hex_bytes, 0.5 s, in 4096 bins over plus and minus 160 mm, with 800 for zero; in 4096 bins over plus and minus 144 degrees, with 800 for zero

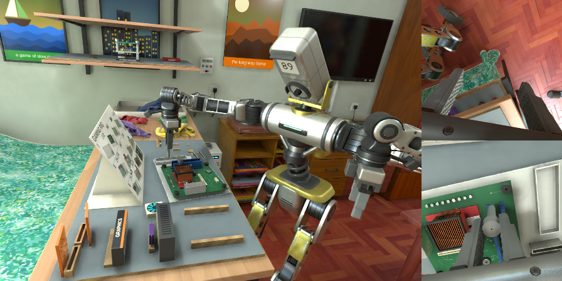R -144 398 936, -1 100 0, -38 0 92, 20. L 400 350 520, 0 100 0, -42 0 -91, 71. Base. Camera 558, 3 36 93, 100 -8 0

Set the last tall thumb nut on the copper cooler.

81C17D7AA8027FD620FFF8008008008008008005BB800800800
